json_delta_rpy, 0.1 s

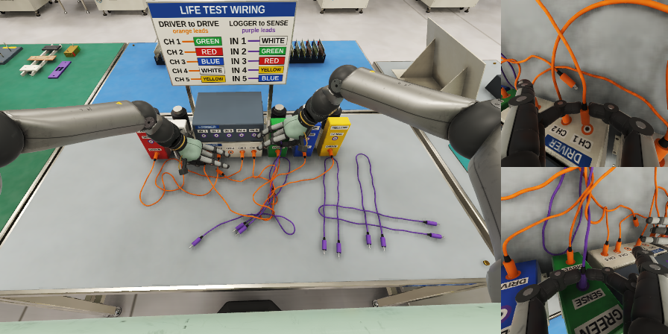R 665 -123 100, 14 43 -89, -12 90 42, 5, tips 0 -14 129, 23 78 145, 0 9 131, -23 78 145. L 641 140 34, 13 -44 -89, 16 89 -42, 6, tips 0 13 128, 23 -85 143, 0 -10 130, -23 -81 144. Base. Head -2 53. Camera 130 -2 694, 60 -2 -80, -3 -100 0

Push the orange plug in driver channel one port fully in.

{"right": {"grip": 0.00}, "left": {"position": {"x": -5.0, "y": -0.2, "z": -0.3}, "grip": 0.00}}
